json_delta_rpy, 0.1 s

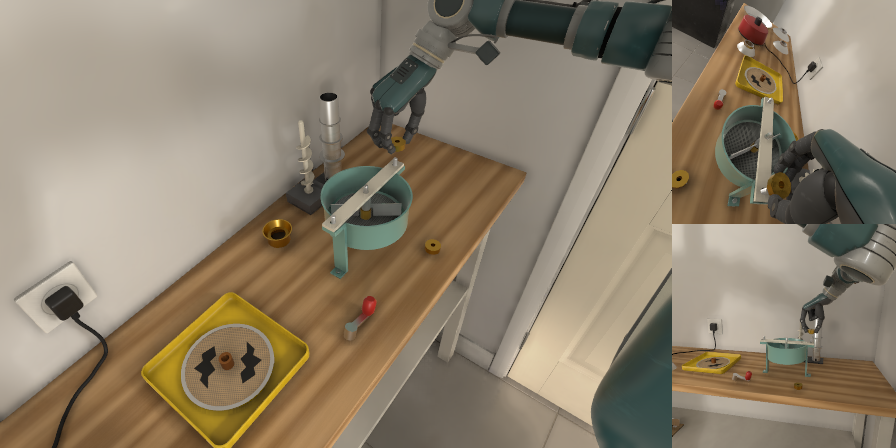R 530 -290 190, 1 -1 -100, 25 97 -1, 22, tips 15 29 124, 24 66 125, 6 66 125, -10 42 56, -22 41 51. Base. Camera 122 220 640, 53 -46 -71, -69 -73 -4

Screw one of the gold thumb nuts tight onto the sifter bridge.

{"arm": {"position": {"x": -1.0, "y": -0.6, "z": -3.9}, "rotation": {"roll": 0.1, "pitch": -0.2, "yaw": 0.0}, "grip": 0.07, "middle": {"middle_x": -0.3, "middle_y": -0.5, "middle_z": -1.1}}}
